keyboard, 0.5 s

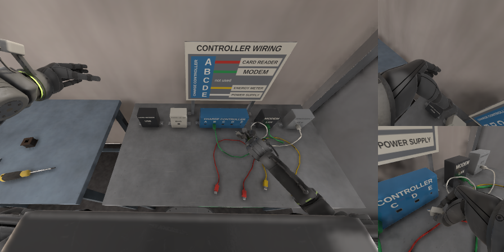R 269 607 370, -41 76 50, 84 10 54, 6, tips 12 26 104, 14 50 105, 6 38 53, -8 36 47, -18 35 43. L -287 232 348, 65 45 61, 72 -11 -68, 81, tips 13 10 103, 18 -89 104, 3 -89 105, -11 -90 102, -24 -88 86. Base. Camera 664, 0 82 57, 100 0 0

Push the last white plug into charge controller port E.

R> d17 r2 w13 i1 e19 l2 x6
